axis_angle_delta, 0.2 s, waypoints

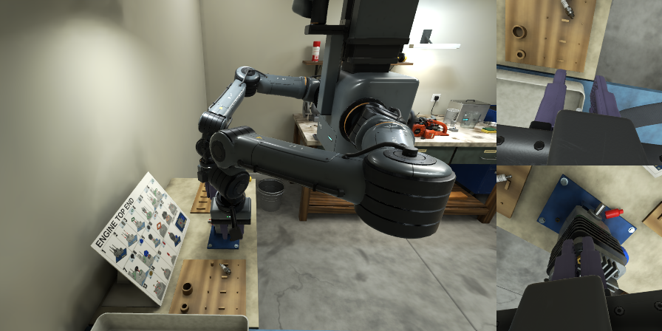R 502 36 228, 0 0 -100, 70 -71 0, 9. L 399 325 303, 0 -26 -97, -100 0 0, 30. Base. Camera 354 832 772, 1 -89 -46, -100 -1 0

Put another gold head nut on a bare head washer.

right position: -0.1 -0.1 -0.5; gripper: 0.6
left position: 0.0 0.0 0.0
base: 0.0 0.0 0.0
